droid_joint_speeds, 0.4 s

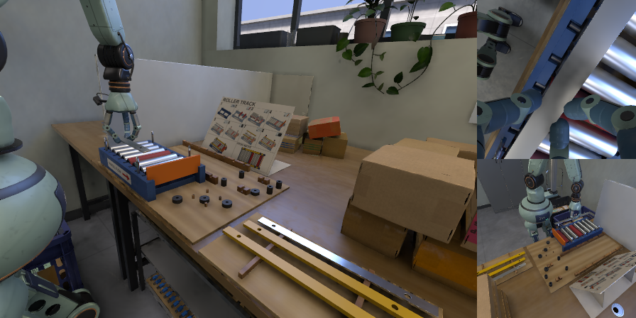R joints -29 21 131 -8 22 37, 299 175 898, -1 0 -100, 100 -1 -1, 19, tips 0 -23 147, 10 10 144, -11 10 144. Torso joints 292. Base. Camera 15 -581 1108, 71 62 -34, 67 -74 6

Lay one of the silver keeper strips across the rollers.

[0.12, 0.02, 0.03, 0.61, 0.05, -0.72, 0.97, 0.000, 0.000, 0.000, 0.000, 0.000, 0.000, 0.000, 0.000, 0.000, 0.000, 0.000, 0.000, 0.000]
